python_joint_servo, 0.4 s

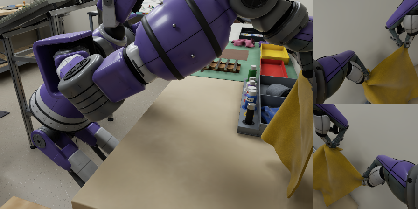R joints 134 51 -64 72 78 -69 1, 686 -314 280, 31 1 -95, 91 29 30, 0, tips 14 39 125, 21 51 126, 7 50 126, -10 43 56. L joints 150 -5 -92 56 64 -64 60, 684 -151 281, 39 -7 -92, -90 17 -39, 0, tips 15 -41 123, 18 -50 125, 2 -50 125, -10 -43 56. Torso joints 302. Base. Camera 544 -778 455, -30 84 -45, 94 33 0
right.servo_j([2.344, 0.891, -1.124, 1.253, 1.368, -1.206, 0.024])
right.gripper.move(0.000)
right.move_thumb(0.014, 0.039, 0.125)
right.move_index(0.021, 0.051, 0.126)
right.move_middle(0.007, 0.050, 0.126)
right.move_ring(-0.010, 0.043, 0.056)
left.servo_j([2.609, -0.095, -1.609, 0.979, 1.112, -1.124, 1.050])
left.gripper.move(0.000)
left.move_thumb(0.015, -0.041, 0.123)
left.move_index(0.018, -0.050, 0.125)
left.move_middle(0.002, -0.050, 0.125)
left.move_ring(-0.010, -0.043, 0.056)
torso.move(0.302)
base.move(0.000, 0.000, 0.000)

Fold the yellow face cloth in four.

right.servo_j([2.294, 0.825, -1.119, 1.145, 1.274, -1.044, 0.047])
right.move_thumb(0.019, 0.072, 0.110)
right.move_index(0.019, 0.034, 0.118)
right.move_middle(0.005, 0.035, 0.118)
right.move_ring(-0.010, 0.043, 0.055)
left.servo_j([2.527, -0.136, -1.604, 0.793, 1.074, -0.909, 0.896])
left.move_thumb(0.018, -0.066, 0.111)
left.move_index(0.019, -0.036, 0.119)
left.move_middle(0.005, -0.039, 0.118)
left.move_ring(-0.010, -0.042, 0.056)
